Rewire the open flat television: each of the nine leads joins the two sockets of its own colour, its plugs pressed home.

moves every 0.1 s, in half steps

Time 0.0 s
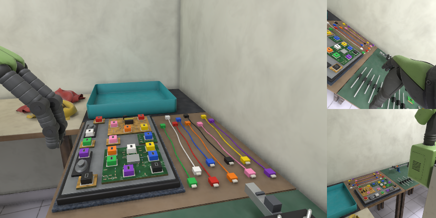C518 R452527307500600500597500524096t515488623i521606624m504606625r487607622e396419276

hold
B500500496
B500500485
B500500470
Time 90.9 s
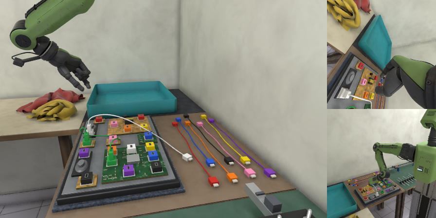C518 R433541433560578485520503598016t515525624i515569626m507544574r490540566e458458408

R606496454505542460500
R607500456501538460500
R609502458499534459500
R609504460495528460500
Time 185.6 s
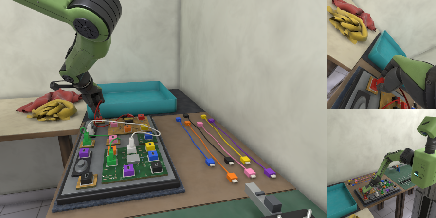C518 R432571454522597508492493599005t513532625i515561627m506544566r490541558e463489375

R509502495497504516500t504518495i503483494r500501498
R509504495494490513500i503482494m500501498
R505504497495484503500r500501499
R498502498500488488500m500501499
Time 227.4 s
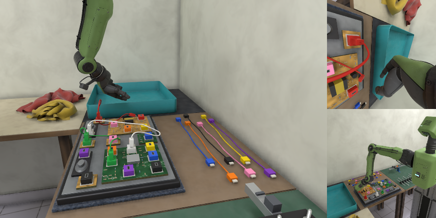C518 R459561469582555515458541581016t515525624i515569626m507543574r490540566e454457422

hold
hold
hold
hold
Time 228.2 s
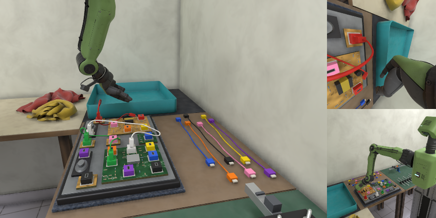C518 R462563466581558510463538585016t515525624i515569626m507543574r490540566e457459418

R519538485494504521500
R511532494494502521500
R502520498499504518500
R500510500502504513500
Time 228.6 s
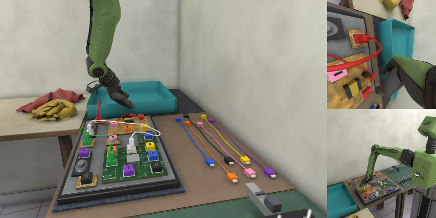C518 R463570464572569506460534585016t515525624i515569626m507543574r490540566e459461413

R500504500
R500502500502500502500
hold
hold
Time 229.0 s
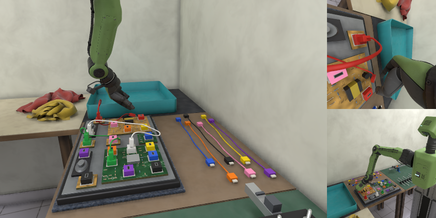C518 R463570464571570507459533585016t515525624i515569626m507543574r490540566e460463410

hold
hold
R500506500501498504500i500499500
R500514502501494508500
R500520502503492509500t500501500
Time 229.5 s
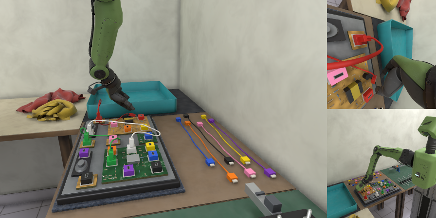C518 R463571465568572509456531584016t515525624i515568626m507543574r490540566e462466406

R498522502505492509500
R498522500503494507500
R500518498503496505500
R498516498
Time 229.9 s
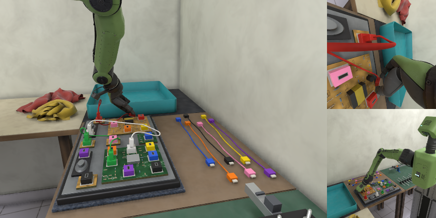C518 R463576465564576513451527583015t515526624i515568626m507543574r490540566e463475396

R500512498502498500500
hold
hold
hold
Rt500508500i500494500
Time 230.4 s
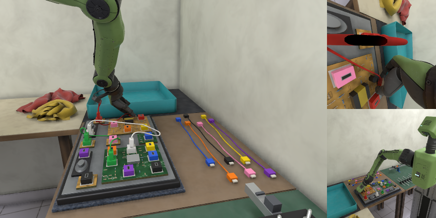C518 R463578464564576514450526583015t515526624i515568626m507543574r490540566e463478393

Rt500511500
Ri500494500
Rt500499500
Rt501504498i501490497m500500499r500500499
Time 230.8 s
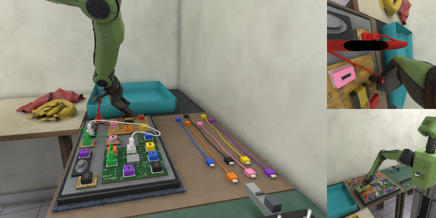C518 R463578464564576514450526583007t515532625i515564626m507543574r490540566e463478393

Rt502512495i503484494m500500497r500500497
Rt502519493i503481493
Rt502520493i503484494m500500497r500500497
Rt502519494m500500497r500500497
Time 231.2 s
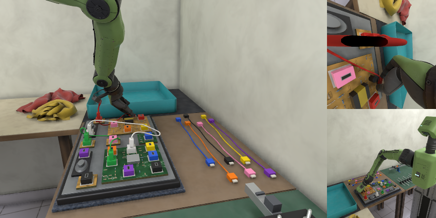C518 R463578464564576514450526583005t515532624i516561625m507543571r490540563e463478393

Rm500500497
Ri502483494m500500497r500500497
hold
Rm500500497r500501497
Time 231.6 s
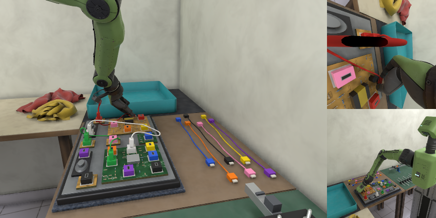C518 R463578464564576514450526583005t515532624i516561625m507543568r490540560e463478393

R498492500497494495500
R496482497490484488500m500500497r500501498
R496478497487480483500
R503478496487486481500m500501498r500501498
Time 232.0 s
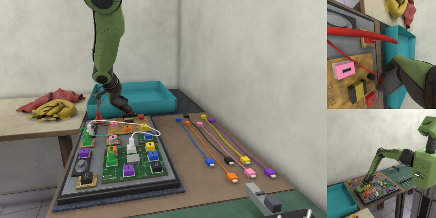C518 R463575464568572516445534576005t515532624i515561625m507543565r490541557e463471399

R503480496489492484500
R499484496491494484500
R498494500491496492500
R503506507494500509500
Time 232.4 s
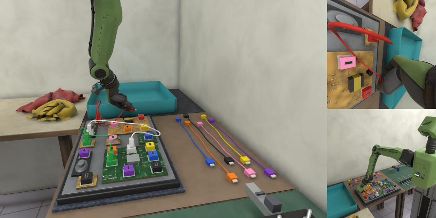C518 R464571464574566515445545570006t515532624i515561625m507544563r490542556e460462412

R506512511497502520500
R508512512496504522500
R506510509495502519500
R505506507495498517500
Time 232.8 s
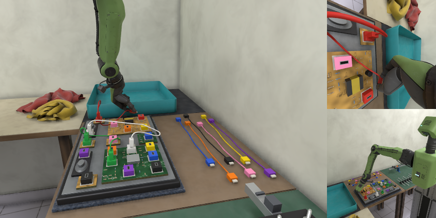C518 R465574466565575512441540570006t515532624i515561625m507544563r490542556e459461414

R503504505495496515500
R504504503495496515500
R504502503495498515500
R504502503495498515500
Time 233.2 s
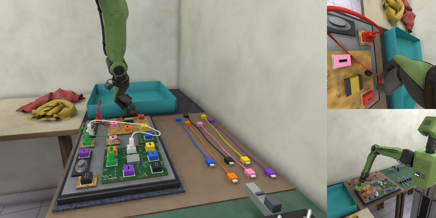C518 R465575466555583510435535567006t515532624i515561625m507544563r490542556e459461414

R502500502496496513500
R502498500496496513500
R502496500493496515500
R504494499493496515500
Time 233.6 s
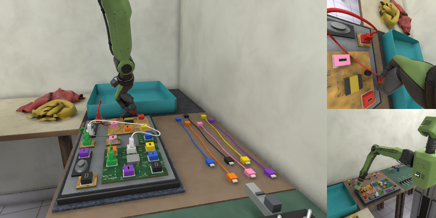C518 R465576467546588508430530564006t515532624i515561625m507544563r490542556e459461414

R504492499493496515500
R503492496493498515500
R503490496493498515500
R505484495493498519500
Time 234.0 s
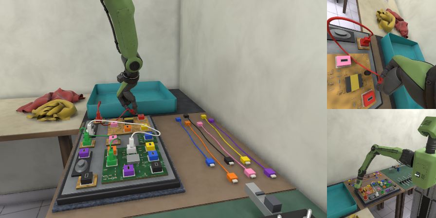C518 R466574466534594504425524561006t515532624i515561625m507544563r490542556e459461414

R507480493490500523500
R508476489490500523500
R510474490488510522500
R518474491484530522500
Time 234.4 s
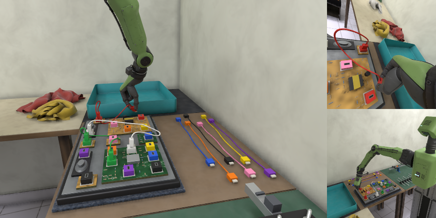C518 R467569464517598496423516561006t515532624i515561625m507544563r490542556e459461414

R526476492484546522500
R529482495490556523500
R529488497497558526500
R527492495507556532500
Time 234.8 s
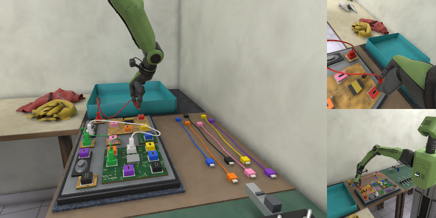C518 R472565462496599486449510585006t515532624i515561625m507544563r490542556e461464409

R534494492509546528500
R546492490508532514500
R546494492504520503500
R536502494504516499500
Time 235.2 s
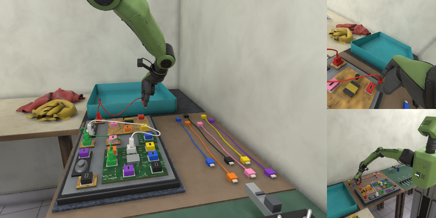C518 R480564461480598494472500596006t515532624i515561625m507544563r490542556e463471400

R521508496504512499500
R509508495504508501500
hold
R500502500
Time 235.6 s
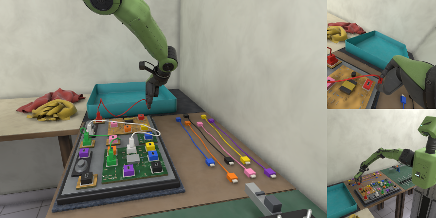C518 R483565460480598498478497598006t515532624i515561625m507544563r490542556e463473398

hold
R498500500500500500500
R500500500
hold
hold
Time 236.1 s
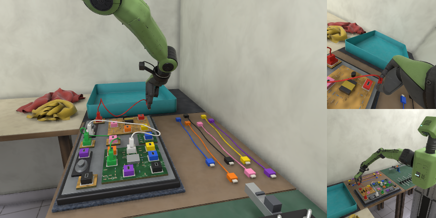C518 R483565460480598498479497598006t515532624i515561625m507544563r490542556e463473398

R480508497501502508500
R463516493501504516500
R461520493500504512500
R468518494499502506500
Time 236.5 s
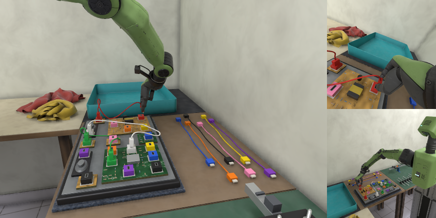C518 R477568459473596499481495598006t515532624i515561625m507544563r490542556e463476396

R480514497500500502500
R490512498500500498500
R496508499501500496500
R498506498
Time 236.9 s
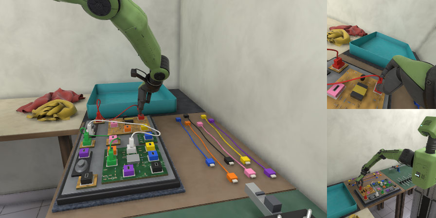C518 R474571459473596500481495598006t515532624i515561625m507544563r490542556e463476395

R500504498500500498500
R502504498500500498500
R504504499500500498500
R506506499501500496500t501518494m500501499r500501500
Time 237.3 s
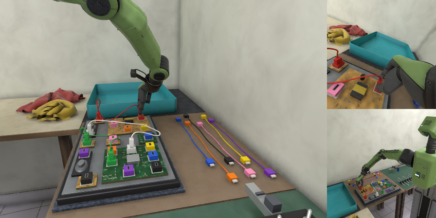C518 R474571459475597500481495598006t515532624i516561625m507544563r490542556e463476395

R508506499
R510504502501502496500
R510506502
hold
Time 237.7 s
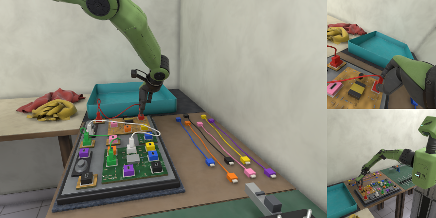C518 R476571459476597501481495598006t515532624i516561625m507545563r490543556e463477395

R502506498
R500506498
hold
R500506498
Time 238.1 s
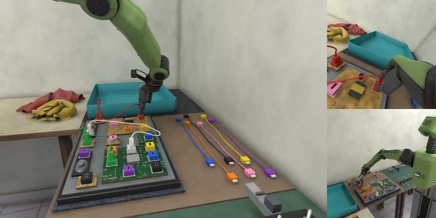C518 R475571459476597501481495598006t515532624i516561625m507545563r490543556e463477394

hold
hold
Rt500522492i503480493
R500506498500500500500t502531486i505472487
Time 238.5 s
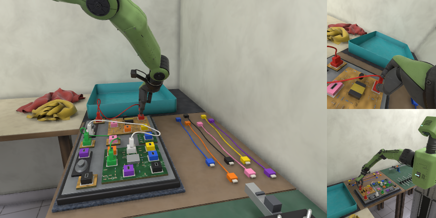C518 R475571459476597501481495598006t515532624i515561625m507545563r490543556e463477394

Rt502532485i506470486
R500504500500498498500t503533485
R499502504502496498500i505469485
R500502502501506506500
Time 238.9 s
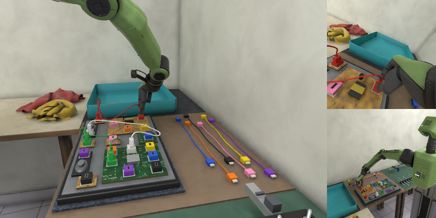C518 R475571459477597501479494598005t515533624i516561625m507545562r490543556e463477395

R502504500500516514500
R503504494497510508500
R502506490496498497500
R499506492498486487500
